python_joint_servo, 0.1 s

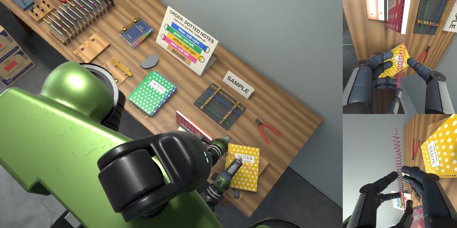R joints -64 -25 78 -126 -87 -48, 368 -112 171, 97 -2 -24, -24 -4 -97, 7, tips 0 -13 144, 12 12 146, -12 12 146. L joints -59 -16 107 -57 -61 -104, 374 -25 168, 38 -6 -92, 92 1 38, 30, tips 0 24 145, 12 -23 146, -12 -23 146. Torso joints 826. Base. Camera 31 -53 1336, 26 23 -94, 65 -76 -1
right.servo_j([-1.118, -0.443, 1.364, -2.207, -1.513, -0.841])
right.gripper.move(0.007)
right.move_thumb(0.000, -0.013, 0.144)
right.move_index(0.012, 0.012, 0.146)
right.move_middle(-0.012, 0.012, 0.146)
left.servo_j([-1.022, -0.286, 1.876, -1.003, -1.065, -1.822])
left.gripper.move(0.030)
left.move_thumb(0.000, 0.024, 0.145)
left.move_index(0.012, -0.023, 0.146)
left.move_middle(-0.012, -0.023, 0.146)
torso.move(0.826)
base.move(0.000, 0.000, 0.000)

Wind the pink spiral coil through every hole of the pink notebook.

right.servo_j([-1.117, -0.443, 1.364, -2.207, -1.512, -0.841])
right.gripper.move(0.000)
right.move_thumb(0.000, -0.003, 0.140)
right.move_index(0.012, 0.003, 0.143)
right.move_middle(-0.012, 0.003, 0.142)
left.servo_j([-0.844, -0.209, 1.920, -0.588, -1.148, -2.197])
